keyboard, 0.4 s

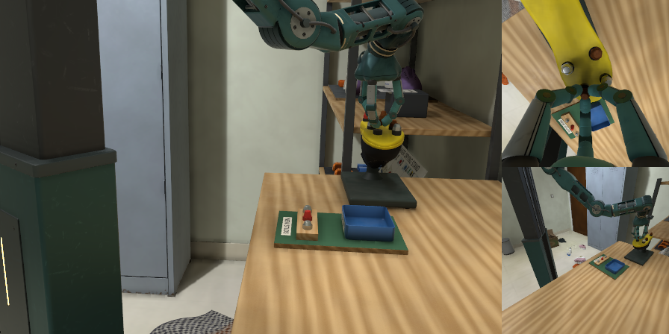R 288 193 1170, 10 99 7, 49 1 -87, 11, tips 0 -14 152, 12 7 152, -12 7 151. Base. Camera 1207, 0 25 97, 100 -1 0

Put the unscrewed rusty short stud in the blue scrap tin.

> a3 r35 s10 i4 e19 l1 x11 middle -1 0 0
